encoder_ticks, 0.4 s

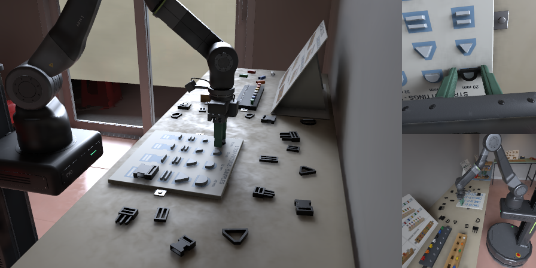R joints -18 44 88 0 49 19, 554 93 22, 0 0 -100, 1 100 0, 40. Torso joints 395. Base. Camera 737 -823 457, -23 88 -41, 97 25 0
1842,2544,3045,2049,2605,2263,40,395,0,0,2048

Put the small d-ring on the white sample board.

1843,2540,3044,2049,2610,2262,40,396,0,0,2048
